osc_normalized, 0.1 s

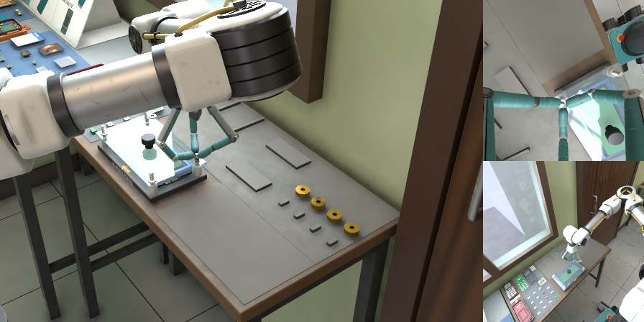R 488 -15 34, 0 0 -100, -58 81 0, 9, tips 0 -11 167, 9 5 167, -9 5 168. Base. Camera 42 -926 782, 42 69 -59, 86 -51 1

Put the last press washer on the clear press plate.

[-0.003, 0.000, -0.018, 0.000, 0.000, 0.000, 1.00, 0.000, 0.000, 0.000, 0.000, 0.000, 0.000, 0.000, 0.000, 0.000, 0.000, 0.000, 0.000]
